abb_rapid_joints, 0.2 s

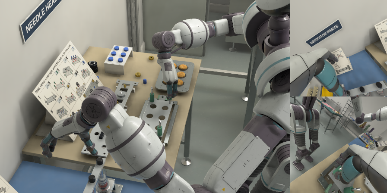R joints 21 59 -21 124 92 -80 -61, 417 -251 109, 2 0 -100, -18 98 -1, 11, tips 21 41 153, 33 73 154, 9 74 154. L joints 56 39 -12 104 40 -102 18, 728 367 361, 0 0 -100, -100 0 0, 119, tips 21 14 152, 30 -130 154, 6 -130 154. Torso joints 554. Base. Camera 404 1269 1349, 7 -77 -64, -100 -7 -3
T_ROB_R: MoveAbsJ [21.2,59.5,-21.1,123.9,91.7,-80.4,-60.8], vmax, fine, tool0;
T_ROB_R: g_MoveTo 11.5;
T_ROB_R: Set_thumb [21.2,41.3,152.7];
T_ROB_R: Set_index [33.2,72.6,154.0];
T_ROB_R: Set_middle [9.0,73.8,153.7];
T_ROB_L: MoveAbsJ [56.1,38.6,-12.1,103.9,40.3,-101.9,18.3], vmax, fine, tool0;
T_ROB_L: g_MoveTo 119.0;
T_ROB_L: Set_thumb [21.3,13.5,151.9];
T_ROB_L: Set_index [30.0,-129.6,153.6];
T_ROB_L: Set_middle [5.8,-130.1,154.5];
Set_torso [553.8];
Set_base [0.0,0.0,0.0];

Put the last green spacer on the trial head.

T_ROB_R: MoveAbsJ [20.4,59.0,-21.6,123.1,90.7,-79.7,-61.8], vmax, fine, tool0;
T_ROB_R: g_MoveTo 0.0;
T_ROB_R: Set_thumb [20.2,48.3,150.7];
T_ROB_R: Set_index [32.8,69.1,153.1];
T_ROB_R: Set_middle [8.9,71.0,152.6];
Set_base [0.1,0.0,0.0];
